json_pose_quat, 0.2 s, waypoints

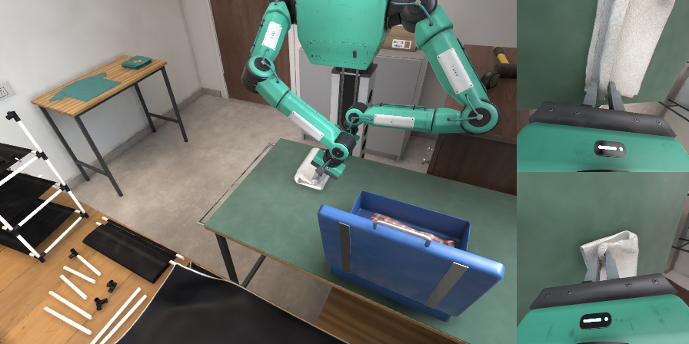R 462 64 786, -4 -44 -90, 3 -90 44, 12. L 298 67 784, 13 -35 -93, 3 -93 35, 20. Base. Camera 1295 409 1610, -61 -45 -65, -51 85 -11
{"right": {"position": [0.462, 0.064, 0.786], "rotation": [0.224, 0.974, 0.008, -0.023], "gripper": 0.012}, "left": {"position": [0.298, 0.067, 0.784], "rotation": [0.179, 0.982, 0.027, 0.062], "gripper": 0.020}, "base": [0.000, 0.000, 0.000]}

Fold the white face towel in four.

{"right": {"position": [0.462, 0.066, 0.786], "rotation": [0.224, 0.974, 0.008, -0.024], "gripper": 0.022}, "left": {"position": [0.297, 0.069, 0.784], "rotation": [0.175, 0.982, 0.027, 0.062], "gripper": 0.025}}
